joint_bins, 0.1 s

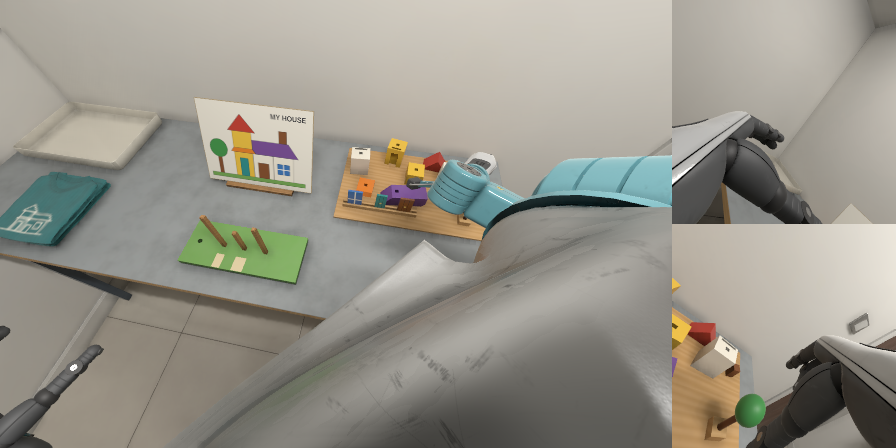R joints -35 40 16 139 -21 -109 78, 207 -532 184, -12 -41 -90, 23 -90 38, 72, tips 15 -12 123, 16 104 124, 6 45 78. L joints -36 26 1 131 46 12 52, 366 232 277, 69 -73 -1, -71 -66 -25, 96, tips 15 12 123, 21 -106 124, 4 -106 125. Torso joints 381. Base. Head -38 58. Camera 99 -42 642, 42 -33 -85, -62 -79 0

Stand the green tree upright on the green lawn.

128 128 128 128 128 128 128 190 128 128 128 128 128 128 128 128 128 128 128 128 128 128 128 128 255 128 128 128 128 128 128 128 128 128 128 128 128 128 128 128
